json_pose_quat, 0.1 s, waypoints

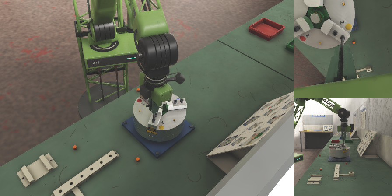R 852 76 187, 0 0 -100, 95 31 0, 5. Base. Camera 1393 -103 838, -67 19 -72, 25 97 2
{"arm": {"position": [0.852, 0.076, 0.187], "rotation": [0.001, 0.586, 0.810, -0.001], "gripper": 0.005}, "base": [0.000, 0.000, 0.000]}

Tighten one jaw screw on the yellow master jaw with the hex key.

{"arm": {"position": [0.851, 0.077, 0.187], "rotation": [0.001, 0.663, 0.749, 0.000], "gripper": 0.000}}
